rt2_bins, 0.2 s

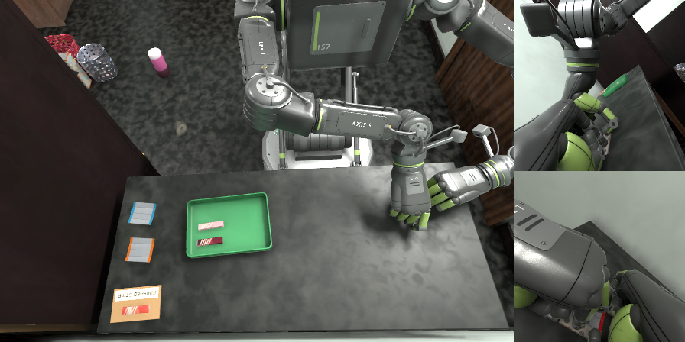R 512 122 779, 7 3 -100, 99 10 7, 29, tips 16 17 107, 16 77 107, 6 44 75, -9 40 66, -22 39 60. L 482 151 789, 16 -58 -80, -21 77 -60, 0, tips 21 -44 80, 17 -49 125, 6 -43 74, -10 -40 67, -22 -39 60. Base. Camera 754 -172 1512, -45 -8 -89, 0 100 -9

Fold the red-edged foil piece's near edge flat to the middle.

0 127 128 136 128 128 128 163 128 128 128 128 128 128 128 128 128 128 128 128 128 128 128 129 128 127 128 128 128 255 128 128 128 128 128 128 128 128 128 128 128 128 128 128 128 128 128 128
